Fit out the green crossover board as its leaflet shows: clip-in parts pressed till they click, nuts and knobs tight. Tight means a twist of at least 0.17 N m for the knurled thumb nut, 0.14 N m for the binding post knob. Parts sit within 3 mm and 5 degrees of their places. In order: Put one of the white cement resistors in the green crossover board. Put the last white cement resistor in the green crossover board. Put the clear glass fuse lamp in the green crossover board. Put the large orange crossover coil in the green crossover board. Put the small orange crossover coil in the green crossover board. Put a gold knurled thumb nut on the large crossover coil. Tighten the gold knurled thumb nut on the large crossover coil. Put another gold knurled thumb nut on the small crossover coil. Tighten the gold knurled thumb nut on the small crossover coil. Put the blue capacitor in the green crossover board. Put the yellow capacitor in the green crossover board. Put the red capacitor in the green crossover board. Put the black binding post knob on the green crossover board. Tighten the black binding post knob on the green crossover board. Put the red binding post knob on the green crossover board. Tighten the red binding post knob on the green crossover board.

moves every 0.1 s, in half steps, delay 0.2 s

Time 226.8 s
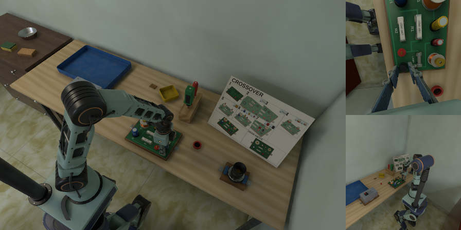C553 R490741375500600500534500594033e443608336

hold
R500500500500500500500
hold
hold
hold
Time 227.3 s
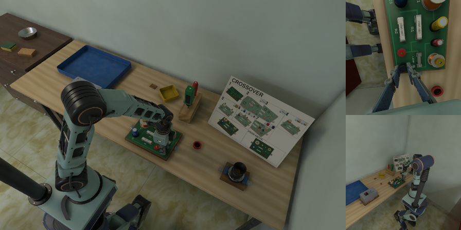C553 R490741375500600500535500594023e443608336

R500500500500522500500
R500500500500564500500
R500500500500592500500
R500500500500600500500
R500500500500600500500
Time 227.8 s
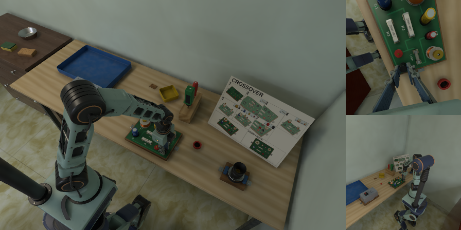C553 R490741375500600500569500572023e442607338

R500500500499598498500
R500500500500600497500
R500500500500600497500
R500500500500600497500
R500500500499598498500
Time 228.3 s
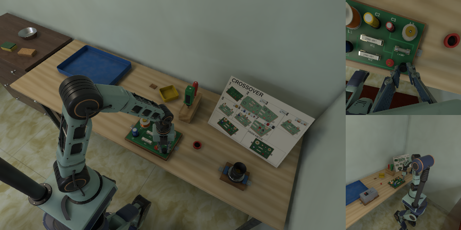C553 R490741375500600500599500484023e440607342

R500500500499600498500
R500502500500600497500
R500502500500600497500
R500502500499598498500
R500502500500600500500
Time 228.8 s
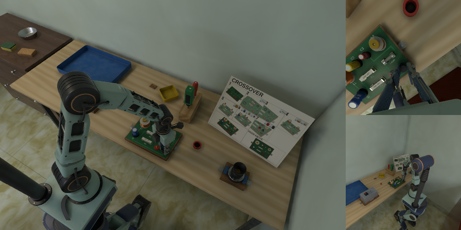C553 R490741375500600500544500410023e437607346

R502502499500602500500
R502502499499602498500
R500502500499600498500
R500502500500598500500
R500502500500600500500
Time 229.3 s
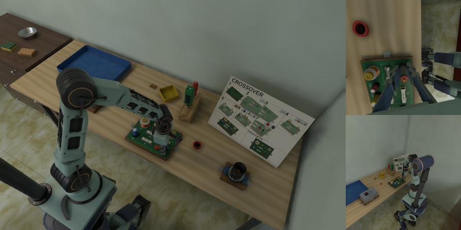C553 R490741375500600500452500412023e434608350

R500502500499602498500
R500502500499602498500
R500502500500600500500
R500502500502602499500
R500500500500584497500
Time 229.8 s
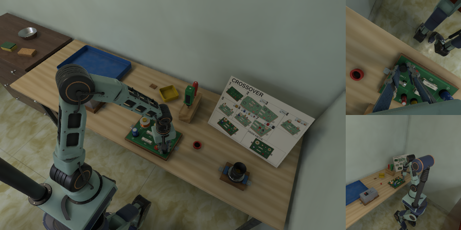C553 R490741375500600500401500489024e431609356

R500500500500554500500
R500500500500528500500
R500500500500512500500
hold
hold
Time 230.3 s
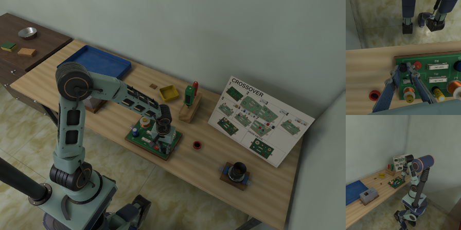C553 R490741375500600500406500534023e429610359

R500500500500500500511
hold
hold
hold
R500500500500478500500
